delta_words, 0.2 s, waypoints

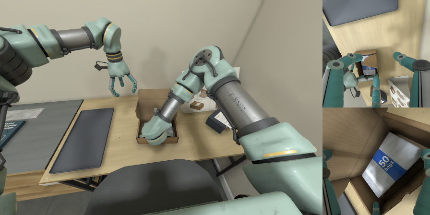R -28 529 359, -2 78 63, 4 63 -78, 142, tips 0 -103 132, 89 51 133, -89 51 133. L -186 328 444, 0 100 -1, -43 1 90, 78, tips 0 53 147, 38 -22 147, -39 -22 146. Base. Camera 609, 0 72 70, 100 0 0

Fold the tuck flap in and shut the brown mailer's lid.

R right 0t500500500i501500499m499501499 L right 37 up 17 away 27 cw 11 open 1t500497500i504498500m496498500 B500500500
